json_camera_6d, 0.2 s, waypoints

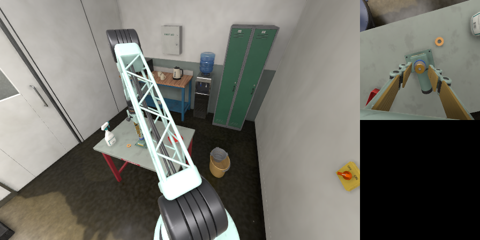R -353 118 1207, 0 79 62, -73 -42 54, 54. Camera 981, 0 -79 -62
{"arm": {"position": [-0.353, 0.118, 1.207], "rotation": [-0.682, 0.452, -0.575, -0.732, -0.420, 0.537], "gripper": 0.054}}

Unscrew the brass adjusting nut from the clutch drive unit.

{"arm": {"position": [-0.353, 0.118, 1.207], "rotation": [-0.681, 0.452, -0.576, -0.732, -0.419, 0.537], "gripper": 0.023}}
